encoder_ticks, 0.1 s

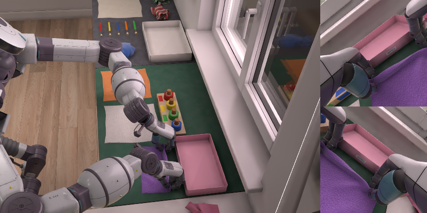R joints 126 62 -100 103 65 -49 39, 815 -313 20, 1 0 -100, 98 22 1, 2, tips 22 47 152, 30 68 154, 6 71 154. L joints 114 18 -85 96 42 -85 79, 801 -123 20, 1 0 -100, -100 0 -1, 0, tips 22 -49 152, 30 -71 153, 6 -69 153. Torso joints 286. Base. Camera 676 -1174 1287, 7 72 -69, 100 -6 4
3477,2756,915,3221,2784,1494,2491,2,22,47,152,30,68,154,6,71,154,3341,2248,1084,3141,2524,1082,2943,0,22,-49,152,30,-71,153,6,-69,153,286,0,0,2048

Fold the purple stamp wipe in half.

3476,2753,915,3217,2784,1496,2490,0,22,51,151,30,66,153,6,69,154,3341,2247,1085,3138,2524,1084,2941,0,22,-51,151,30,-70,153,6,-68,153,286,0,0,2048
